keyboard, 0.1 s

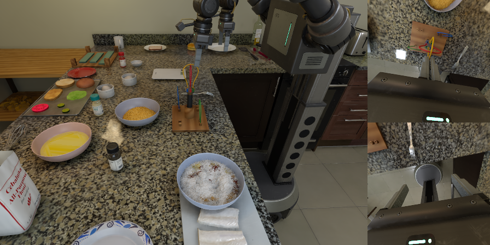R 208 305 1134, 0 100 0, -9 0 100, 110. L 54 292 827, -11 99 0, -5 0 100, 2. Camera 559, 1 58 82, 100 -1 0

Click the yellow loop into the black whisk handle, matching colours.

L> r1 x2
